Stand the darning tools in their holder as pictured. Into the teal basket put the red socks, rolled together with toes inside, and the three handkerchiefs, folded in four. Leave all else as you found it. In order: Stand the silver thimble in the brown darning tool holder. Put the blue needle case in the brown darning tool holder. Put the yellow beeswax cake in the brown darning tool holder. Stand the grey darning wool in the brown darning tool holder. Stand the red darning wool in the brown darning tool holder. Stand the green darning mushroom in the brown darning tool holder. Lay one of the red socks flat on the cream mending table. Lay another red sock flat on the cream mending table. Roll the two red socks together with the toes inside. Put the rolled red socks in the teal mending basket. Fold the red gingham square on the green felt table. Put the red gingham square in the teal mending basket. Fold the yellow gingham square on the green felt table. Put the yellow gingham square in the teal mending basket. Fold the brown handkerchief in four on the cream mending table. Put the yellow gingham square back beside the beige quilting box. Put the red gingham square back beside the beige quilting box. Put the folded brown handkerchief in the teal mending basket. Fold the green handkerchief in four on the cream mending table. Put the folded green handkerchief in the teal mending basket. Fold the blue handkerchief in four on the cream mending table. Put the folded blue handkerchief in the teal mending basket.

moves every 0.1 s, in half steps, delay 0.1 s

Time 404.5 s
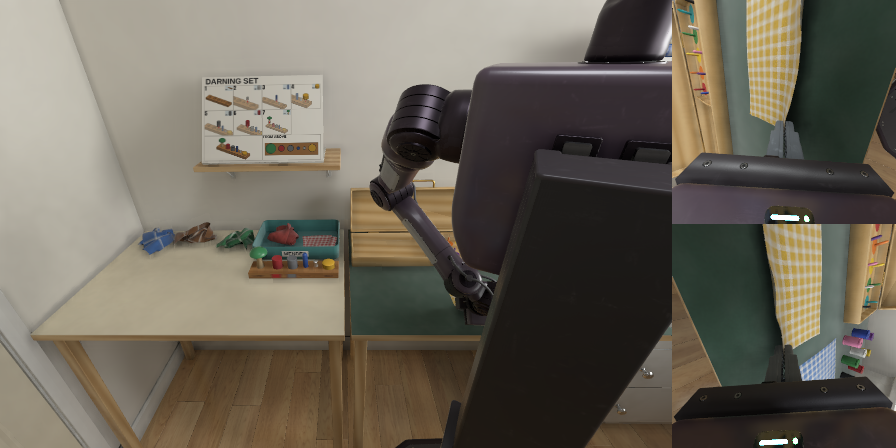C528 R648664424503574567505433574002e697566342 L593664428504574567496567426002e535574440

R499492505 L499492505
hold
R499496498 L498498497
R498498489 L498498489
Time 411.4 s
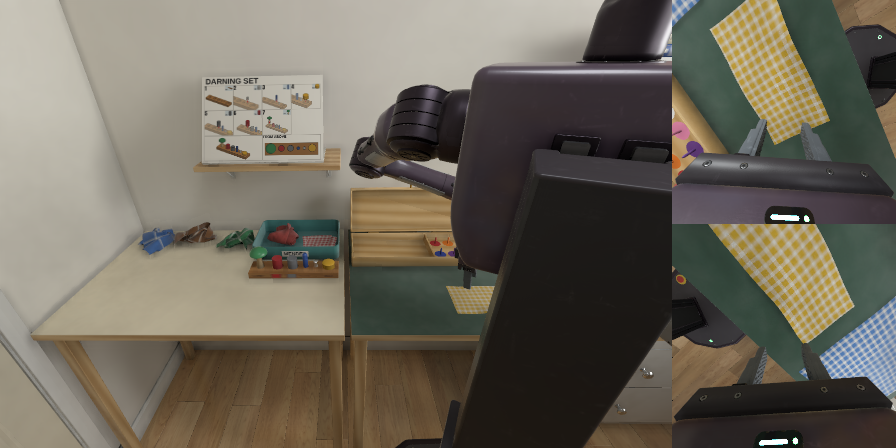C528 R637651415506599510560488579049e643596318 L602651441514599503441511420048e522556450

R476502507492532510500 L522502529486534504500
R476504510493534509500 L522502526489534502500
R475504513495534508500 L524504525492534502500
R475504513498532504500 L526504524492534502500
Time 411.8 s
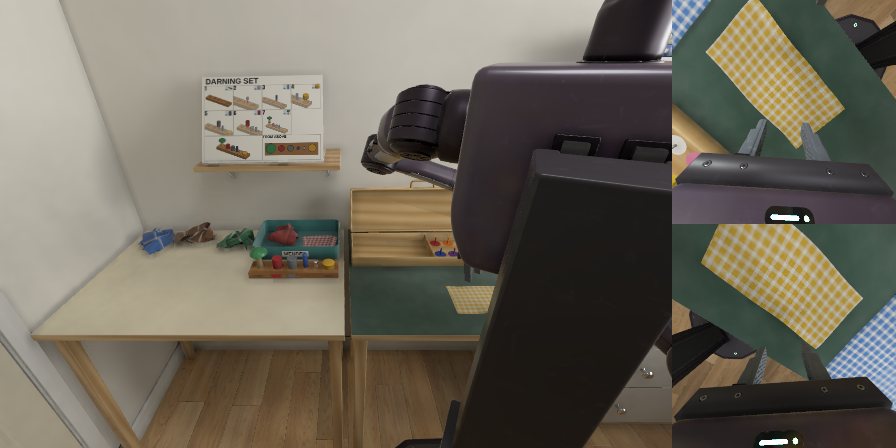C528 R632652417501600504578497562049e638597323 L607652447511599490422503437048e530554452

R477506516499534503500 L525504522493534500500
R478508518501534502500 L524504521495534499500
R474506520503534501500 L525506518495536499500
R474508515503536501500 L524508509495536499500
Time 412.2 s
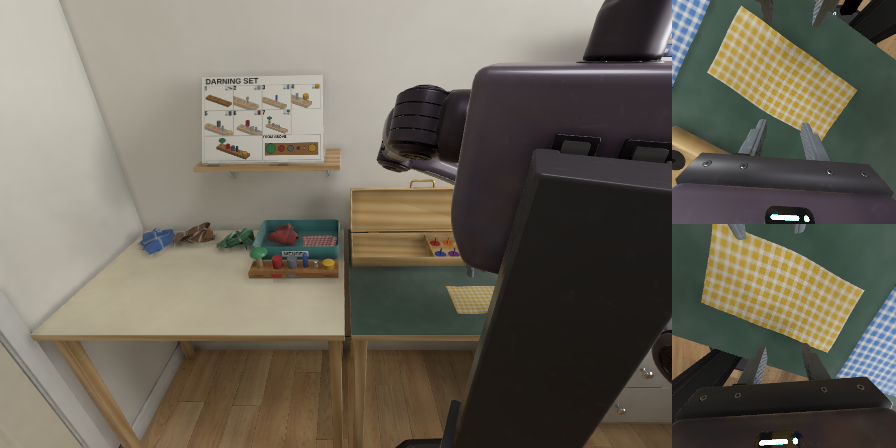C528 R627654421499600503592499540049e637598328 L613653453508598482408500460048e540553453

R478510510501536502500 L522510501495536499500e555490495
R480510509501536502500 L520510495495536499500e560488495
R479512508502536499500 L520510495495534499500e561492489
R480512509502534499500 L520514491495534499500
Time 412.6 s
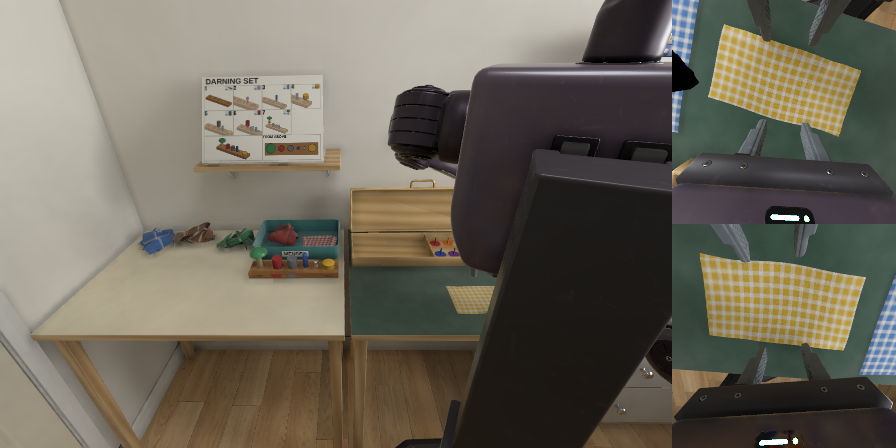C528 R622656424500600504599500513049e636598332 L618656453503597476401500486048e552551452

R483514507503532501500 L517514490495534499500
R489508504503522501500 L510508489497522499500
hold
hold
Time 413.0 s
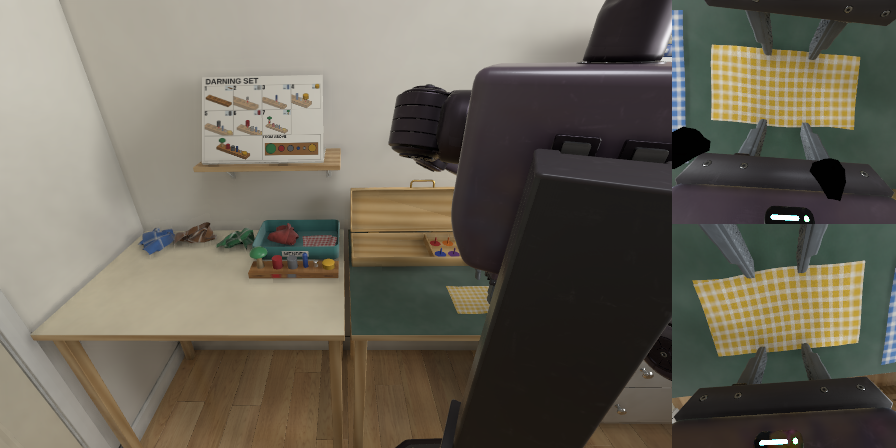C528 R619658426501600505600500493049e635598334 L621659452499596473400500506048e563551449

L497498499
R501500497
R501508502497500499500
R503518505 L501500497
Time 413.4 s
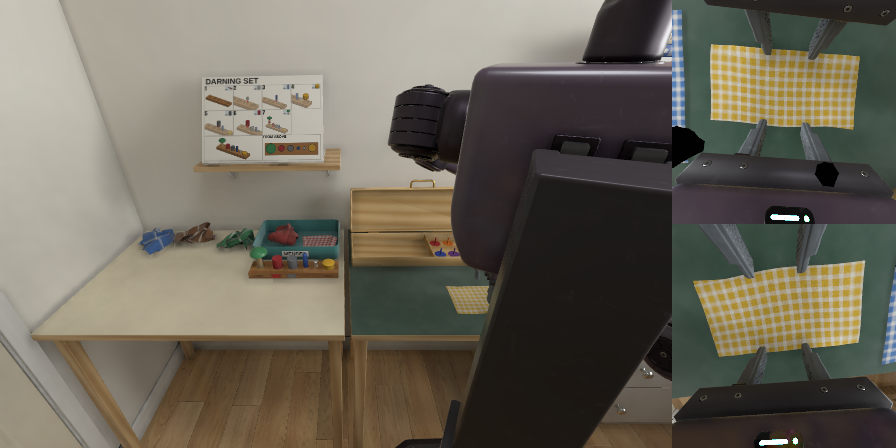C528 R619659426501600505600500494049e635598334 L621658452499596473400500506048e563551449

R502520508498500501500 L500502496
R501520506 L500504496498500501500
R501520502 L498506497
R501520497 L500506496
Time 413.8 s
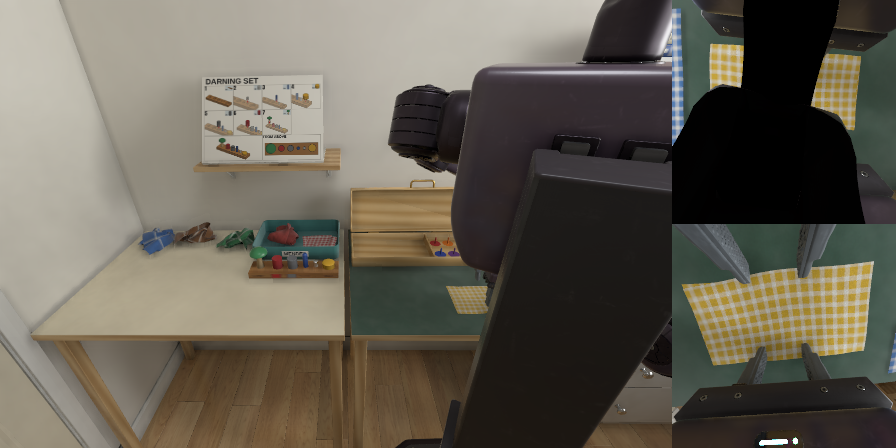C528 R620664428501600503600500493049e633598337 L621659452498596472400500506048e564552449

R500516496 L500508496
R499510498 L500508496497500499500
R500506496 L500508496
R500502493 L500508496
